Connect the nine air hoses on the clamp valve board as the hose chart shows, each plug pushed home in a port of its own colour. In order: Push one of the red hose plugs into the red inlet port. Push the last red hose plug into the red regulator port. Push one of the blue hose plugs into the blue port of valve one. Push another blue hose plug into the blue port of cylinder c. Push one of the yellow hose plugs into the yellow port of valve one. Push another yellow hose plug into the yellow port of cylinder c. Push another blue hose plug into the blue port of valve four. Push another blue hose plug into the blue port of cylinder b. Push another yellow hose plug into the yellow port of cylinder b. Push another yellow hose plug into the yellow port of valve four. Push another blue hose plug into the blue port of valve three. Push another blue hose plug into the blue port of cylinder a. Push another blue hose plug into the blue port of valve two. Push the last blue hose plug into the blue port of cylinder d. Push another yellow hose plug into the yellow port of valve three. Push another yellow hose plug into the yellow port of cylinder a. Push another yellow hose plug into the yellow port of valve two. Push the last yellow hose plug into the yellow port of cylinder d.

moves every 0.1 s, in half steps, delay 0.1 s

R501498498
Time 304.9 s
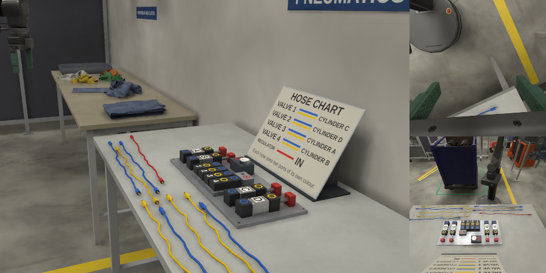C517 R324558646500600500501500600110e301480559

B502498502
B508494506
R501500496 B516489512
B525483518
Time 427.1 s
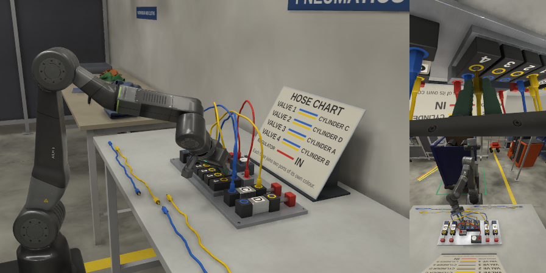C517 R518618540541570558419498559013e409536506

R498518500
R498520500
R498520500
R498524500
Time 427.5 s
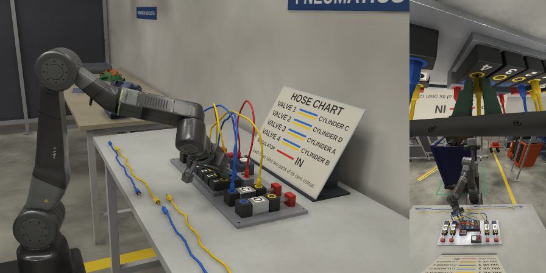C517 R518621540542569559419499559013e410536506

R500522500
hold
hold
R499506502
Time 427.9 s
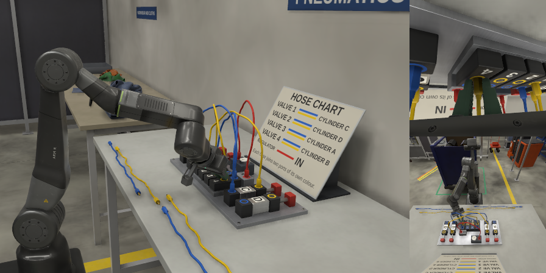C517 R518622539542568559419499559013e411536506

R499498502
R500496502
hold
hold
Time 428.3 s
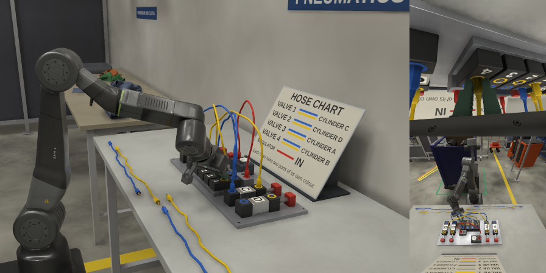C517 R518622539541570558419498559012e411536506

R500496502502500500515
R500496502502500500512
hold
hold
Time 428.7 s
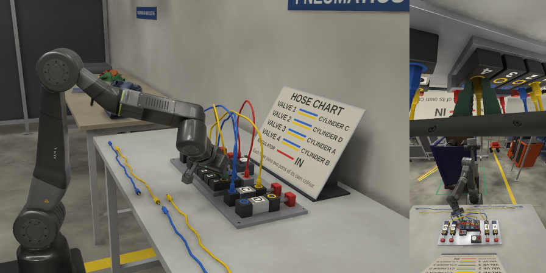C517 R518621540541570559419497559027e411536506

R492494492496498499500
R482482478488494501500
R474472469478490502500
R467468469470486503500
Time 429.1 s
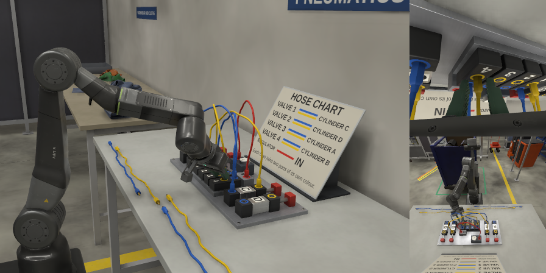C517 R515619536539574555418501557024e407535506

R457474478466484504500
R449486492464484505500
R445498510464484505500
R445506520464482505500
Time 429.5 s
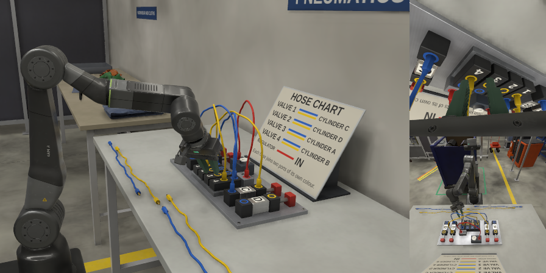C517 R506615533531587539411511545024e398534506

R446510524464482505500
R448510523467484506500
R448510523467484506500
R446510522464484505500
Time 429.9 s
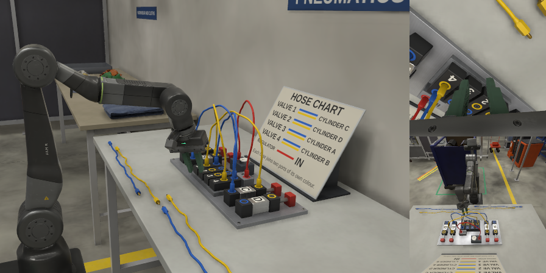C517 R494617538523596518406517529024e394534506

R445508520464484505500
R445506518466484504500
R444506516466482504500
R444504516467482506500
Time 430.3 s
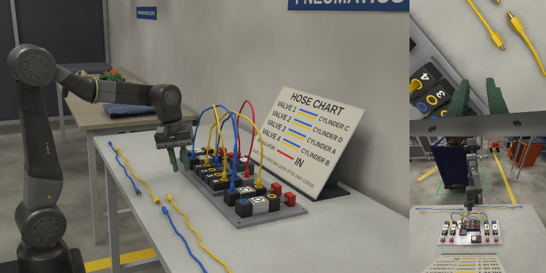C517 R482618542520598494403520512024e392534506

R444504514467484506500
R443504512464484505500
R441506513464484505500
R443506510467484506500
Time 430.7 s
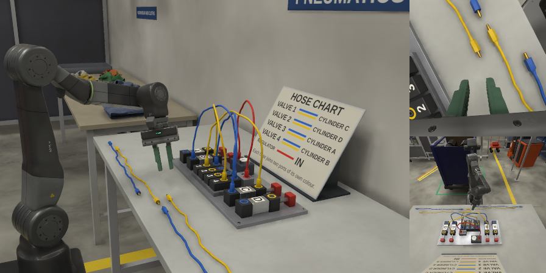C517 R470619545518594470402517494024e392534508

R442506508467484506500
R442506508467484506500
R442508508465484507500
R444514508464484505500
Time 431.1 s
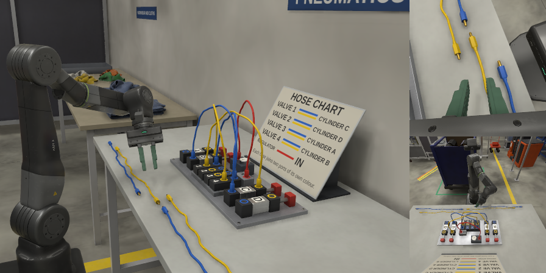C517 R457621548520584449403510478024e393534513

R454520505468486506500
R468524504476488504500
R482522501484492504500
hold
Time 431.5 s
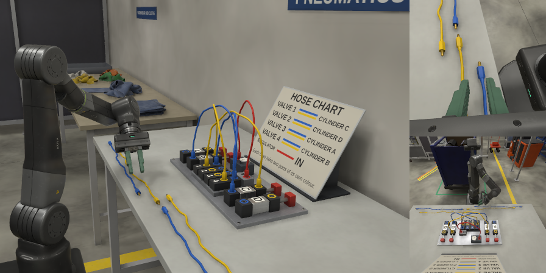C517 R448625549524571434406501466024e394535521

R498502499
hold
hold
R510512473500496498500
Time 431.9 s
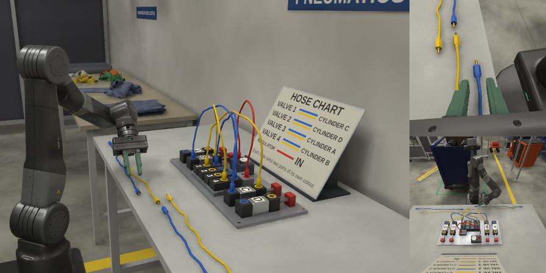C517 R447626549524571433406500466024e394535521

R518526450498490499500
R517532452
R513534468
R506532484
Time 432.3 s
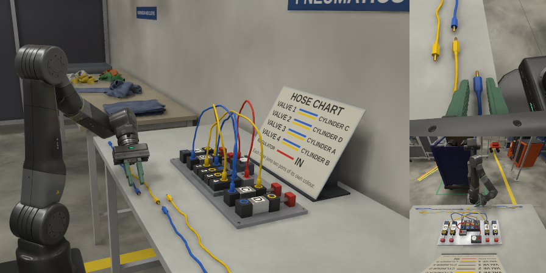C517 R451632540527570434408500462024e395535519

R501524496
R500512500
R500504500
hold
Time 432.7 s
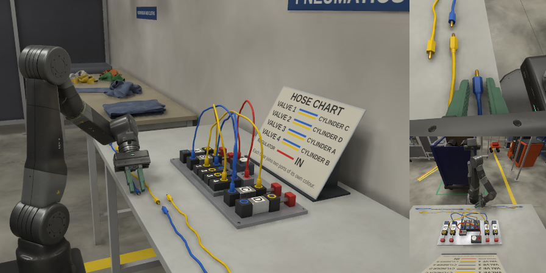C517 R451636540527570434408500462024e396535521

hold
R500500498500500500476
hold
hold
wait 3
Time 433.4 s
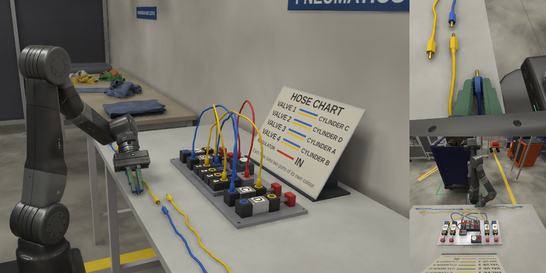C517 R451636540527570434408500462013e396535521

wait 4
R502502500
hold
hold
R500482494506502499500
R497462488512506497500
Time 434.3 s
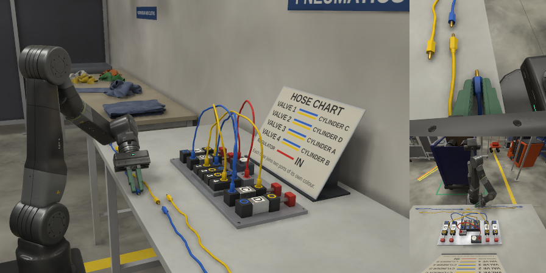C517 R451634539527570434407501463013e395535519

R496454483519512495500
R501458479525516492500
R511460479529520491500
R523464484531520490500
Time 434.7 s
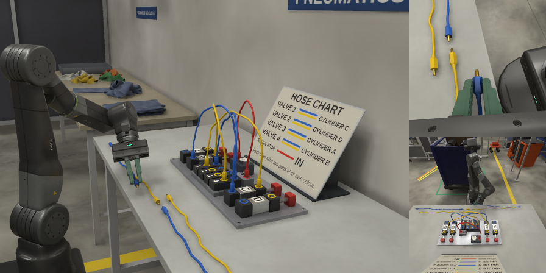C517 R451625535524580445404511475013e389534504

R535472491531520490500
R541480498531520490500
R544484503531520490500
R545486505531520490500
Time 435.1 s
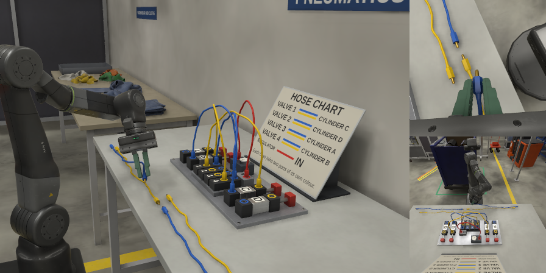C517 R460620535522590462403522494013e385534499

R547488507531520490500
R546492509531520490500
R546494511530520488500
R546492511532520488500
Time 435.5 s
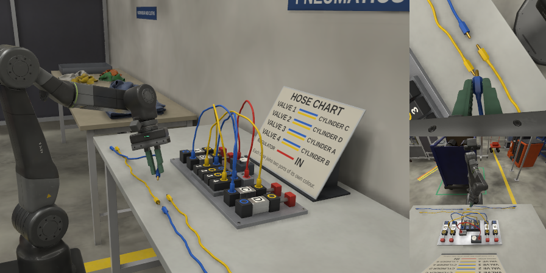C517 R470618536525595480405528515013e384534499

R546492511532520490500
R544494512531520490500
R545496513531520490500
R545494513531520490500
